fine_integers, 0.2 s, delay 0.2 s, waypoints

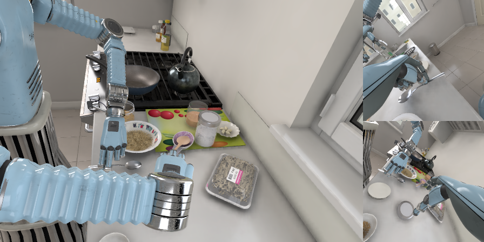R 420 -379 1112, 0 0 -100, 35 94 0, 104, tips 22 55 131, 26 174 119, 6 176 124, -13 172 118, -28 156 103. L 289 -130 958, -5 0 -100, 10 99 0, 0, tips 17 -87 124, 25 -96 127, 7 -96 126, -10 -65 58, -22 -63 51. Camera 307 -734 1583, 28 77 -58, 96 -25 14
41957,-37881,111160,5506,30919,42,10370,2241,5506,13053,2642,17430,11861,634,17621,12384,-1298,17152,11782,-2800,15579,10306,28895,-12996,95811,-1564,-30913,-9,0,1680,-8686,12373,2487,-9596,12653,667,-9581,12612,-1020,-6474,5786,-2174,-6293,5112

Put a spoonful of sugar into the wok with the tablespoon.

42031,-37896,111238,5619,30931,-10,10307,2247,5593,13138,2633,17426,11868,643,17625,12375,-1363,17170,11838,-2803,15589,10297,30128,-12301,98822,-1695,-30909,3,96,1791,-9447,12024,2436,-9064,12462,602,-9216,12500,-1049,-6492,5818,-2118,-6248,5120
